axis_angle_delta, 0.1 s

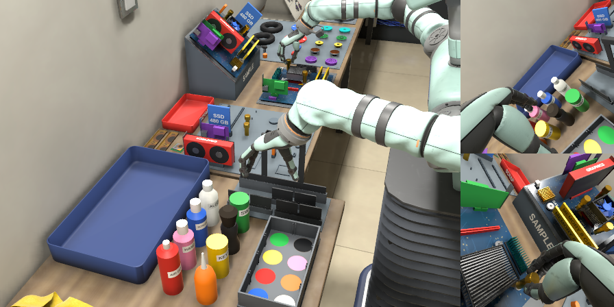R 601 -464 62, -1 -1 -100, 94 34 -2, 10, tips 11 28 104, 21 50 105, 5 52 105. L 423 405 235, -6 0 -100, -100 -1 6, 81, tips 13 10 103, 18 -89 104, 3 -90 105. Base. Camera 216 1151 841, 30 -76 -58, -94 -34 -4

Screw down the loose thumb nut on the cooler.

right position: 0.3 0.2 0.0; rotation: 0.01 -0.02 -1.00 26.0; gripper: 0.0; thumb: 0.4 1.6 -0.5; index: -0.2 -0.9 -0.3; middle: -0.1 -0.8 -0.4
left position: 0.1 0.1 -0.1; rotation: -0.67 0.74 0.01 0.1
base: 0.0 0.0 0.0
